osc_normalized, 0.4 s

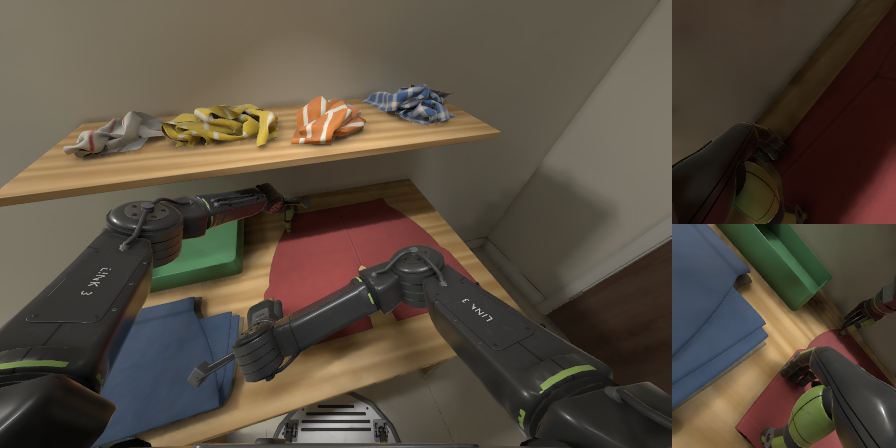R 299 167 19, 3 -6 -100, 90 43 0, 67, tips 15 6 125, 21 88 126, 4 88 125, -12 89 122, -28 90 109. L 686 163 17, 0 -1 -100, -100 9 0, 67, tips 15 -5 124, 21 -88 126, 4 -87 125, -12 -89 122, -28 -91 109. Base. Head 0 46. Camera 103 2 605, 70 0 -72, 0 -100 0

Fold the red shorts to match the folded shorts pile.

[0.002, -0.001, -0.033, 0.000, 0.000, 0.000, -0.41, 0.000, 0.000, 0.000, 0.000, 0.000, 0.000, 0.000, 0.000, 0.000, 0.000, 0.000, 0.000, 0.000, 0.000, 0.000, -0.002, -0.002, -0.013, 0.000, 0.000, 0.000, -0.42, 0.000, 0.000, 0.000, 0.000, 0.000, 0.000, 0.000, -0.006, -0.001, 0.000, 0.000, 0.000, 0.000, 0.000, 0.000, 0.000, 0.000, 0.000, 0.000, 0.000]
